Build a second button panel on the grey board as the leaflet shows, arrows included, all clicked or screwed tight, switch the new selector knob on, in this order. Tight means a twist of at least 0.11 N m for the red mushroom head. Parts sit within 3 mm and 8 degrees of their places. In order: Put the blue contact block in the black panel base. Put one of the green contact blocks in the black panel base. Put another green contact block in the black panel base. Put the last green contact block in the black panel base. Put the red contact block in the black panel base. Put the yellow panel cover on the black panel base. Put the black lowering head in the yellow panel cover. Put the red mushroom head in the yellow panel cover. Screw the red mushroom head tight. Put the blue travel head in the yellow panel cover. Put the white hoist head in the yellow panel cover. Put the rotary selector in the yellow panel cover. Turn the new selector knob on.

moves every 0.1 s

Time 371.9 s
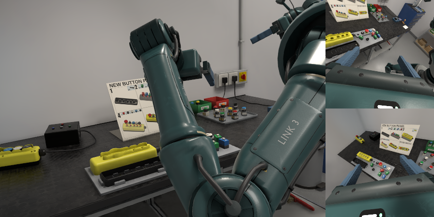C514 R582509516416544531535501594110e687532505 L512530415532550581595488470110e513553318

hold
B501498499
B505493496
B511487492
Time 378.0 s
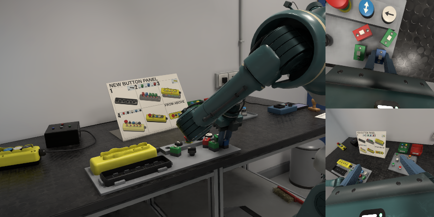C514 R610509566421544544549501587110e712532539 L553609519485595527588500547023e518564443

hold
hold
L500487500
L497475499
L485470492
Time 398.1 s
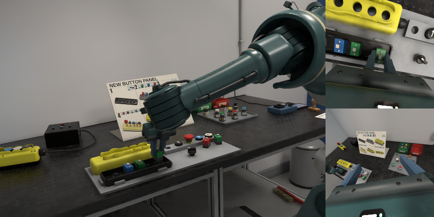C514 R610509566421544544549501587110e712532539 L487602483485595526587500548023e499538394

L500512500
L501514500
L500513500
L500513499
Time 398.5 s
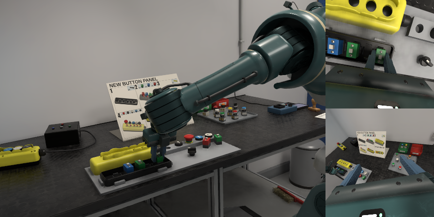C514 R610509566421544544549501587110e712532539 L487607483486595526587500548023e499540395

L501514499
L500515499
L501520499
L501520499
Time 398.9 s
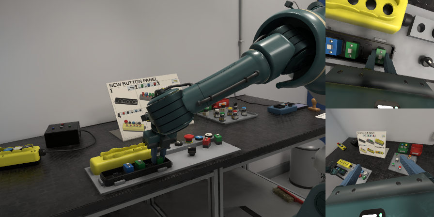C514 R611509566421543544549501587110e712532539 L487608483485595527587500549023e500541395

L501519499
L501514499
L501508499
L500501499
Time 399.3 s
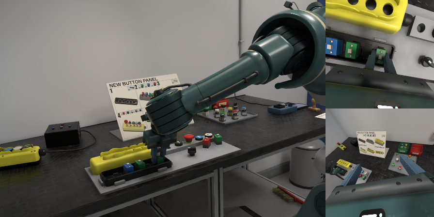C514 R610509566421544544549501587110e712532539 L487608483485595527587500549023e500541395

L500496500
L500495500
L500495500
hold
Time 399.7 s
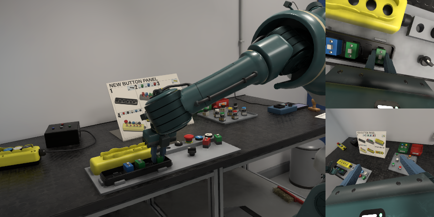C514 R610509566421544544549501587110e712532539 L487607483486595526587499549023e499540395

hold
hold
L500502500
L500505500500501501510
L500505500499501501505
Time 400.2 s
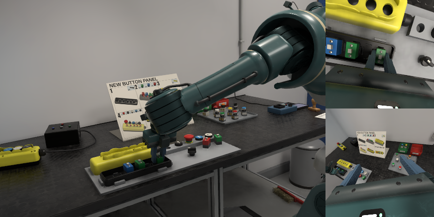C514 R610509566421544544549501587110e712532539 L487608483486595527588500548024e500540395

hold
hold
hold
hold
L500488500
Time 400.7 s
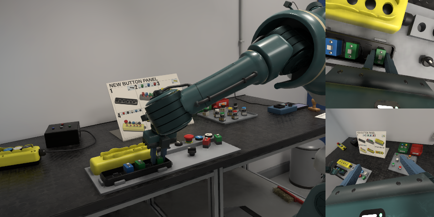C514 R610509566421544544549501587110e712532539 L487608483485595526588501548028e500541396

L501475501500499500500
L505464505500496499500e495487501
L512462510500493499516
L521474517499489499500
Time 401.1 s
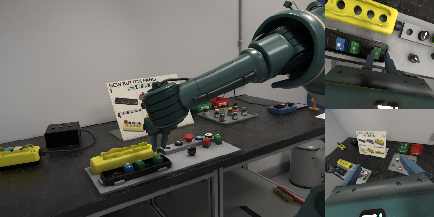C514 R610509566422544544549501587110e712532539 L489595485485596525585500552031e498537396

L529492523498484499500
L533502526498482498500
L533503526499482499500
L533503526499482499500
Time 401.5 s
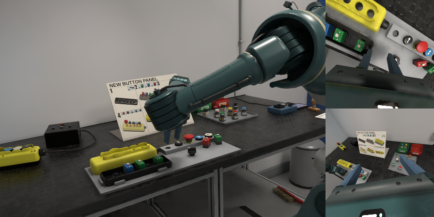C514 R610509566422544544549501587110e712532539 L502593495481596519570500571044e498544411

L533503526499481500500
L533503526499481500500
L533503526499482500500
L533503525500482500500
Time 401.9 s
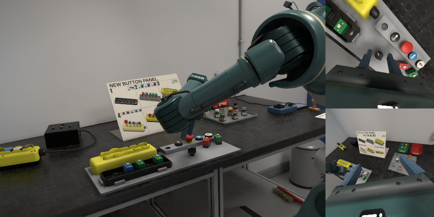C514 R610509566422544544549501587110e712532539 L516594506477597512548501588044e504552429

L533503526500482501500e515506543
L533503526500482501500e513496544
L533502526500482502500e514492544
L533502525500482502500e516489544
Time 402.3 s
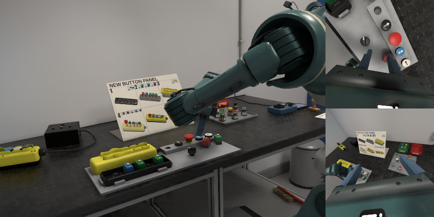C514 R610509566422544544549501587110e712532539 L531596516473596505523501597044e511552447

L533502526501482502500e519487543
L533502526501482502500e522486541
L532504524501482502500e524486539
L525508519501486502500e523493529
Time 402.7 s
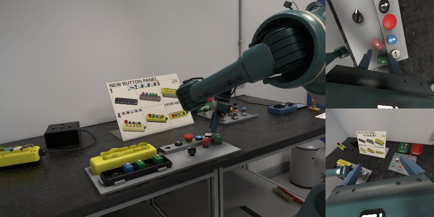C514 R610509566422544544549501587110e712532539 L545597527469595499496500600044e520546465

L517511514501490502500
L509509507501495501500
hold
hold
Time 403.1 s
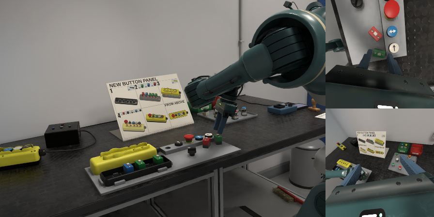C514 R610509566422544544549501587110e712532539 L550600530467594497487499599044e526546470

hold
hold
L500506500
L501513501
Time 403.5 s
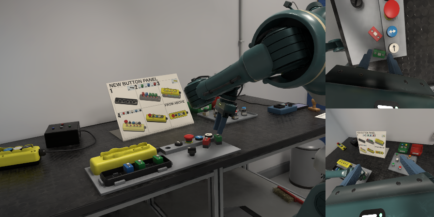C514 R610509566421544544549501587110e712532539 L550601530467594497487499599044e526547469

L501516501
L500515500
L500510499
hold
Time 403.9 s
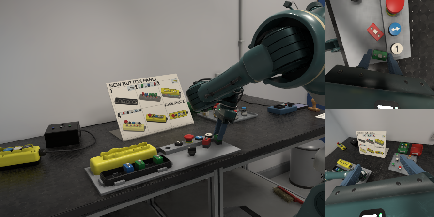C514 R610509566421544544549501587110e712532539 L550607530467594497487499599044e527549469

hold
L500499500500500500482
hold
hold
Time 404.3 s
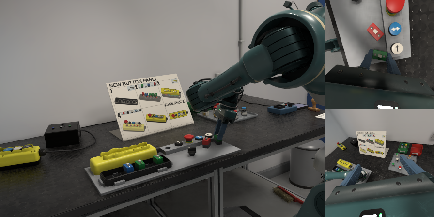C514 R610509566421544544549501587110e712532539 L550607530467594497487499599037e527549469

hold
hold
hold
L500488500
L498476499
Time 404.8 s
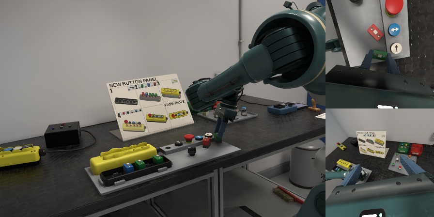C514 R610509566421544544549501587110e712532539 L550603530467594497487499599037e527548469

L489469493500498500500e483483496
L478472483500496500500e473479488
L467482475500495499500
L461492469499494499500
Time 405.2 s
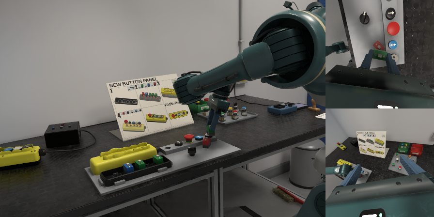C514 R610509566421544544549501587110e712532539 L539594523468595496482498598037e517542464

L457498467499493500500
L457498467499493500500
L458499467499493500500
L458498467500493500500
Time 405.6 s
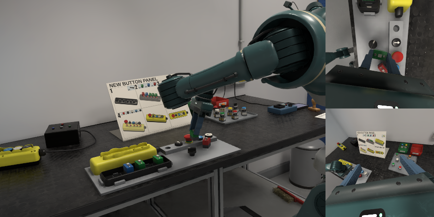C514 R610509566421544544549501587110e712532539 L521593509469595492472499596037e505540449

L457498467500494500500
L457498467500494500500
L458499467499493500500
L458498467499493500500
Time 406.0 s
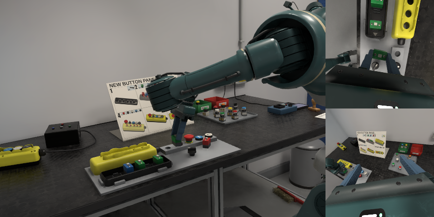C514 R610509566421544544549501587110e712532539 L502592495470595489463500593037e498538432

L457498467499494500500
L457499467500494501500
L458503467500493501500
L462508470500494501500e498492473
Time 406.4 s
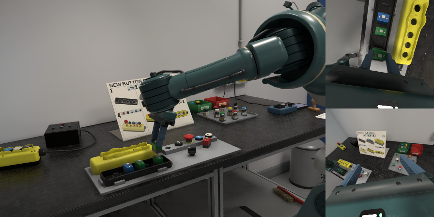C514 R610509566421544544549501587110e712532539 L484593482471595486454500589037e495534417

L474517479500496500500
L487522490500498500500
L496517496
hold
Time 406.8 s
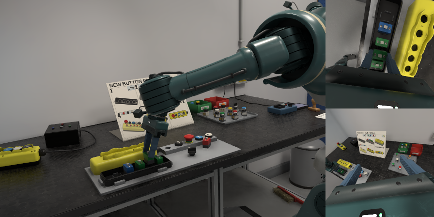C514 R610509566421544544549501587110e712532539 L479600478472595485452500588037e495534412

L500500500
hold
hold
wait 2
L500507501
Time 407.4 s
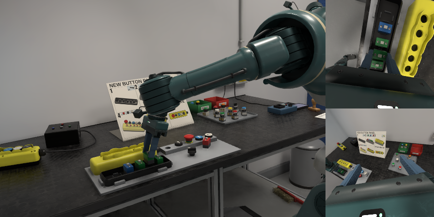C514 R610509566421544544549501587110e712532539 L479600478472595485452499588037e495534412

L499514501
L500518500500500501500
L500517500
L500518500
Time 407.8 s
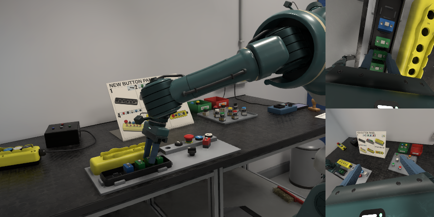C514 R610509566421544544549501587110e712532539 L479605478471594485452499588037e496537413

L500518500
L500519500
L500518500
L500513500
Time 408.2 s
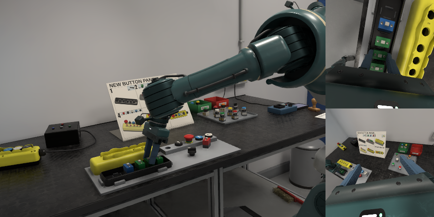C514 R611509566421543544549501587110e712532539 L479606478470594484452499588037e496537414

L500507500
L500500500
L500495500
L500494500
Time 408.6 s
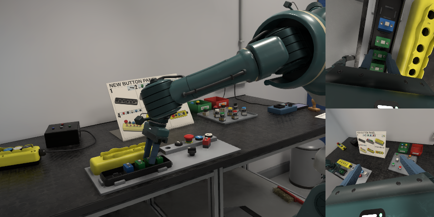C514 R610509566422544544549501587110e712532539 L479605478471594485452499588037e496537413

hold
L500497501
hold
hold
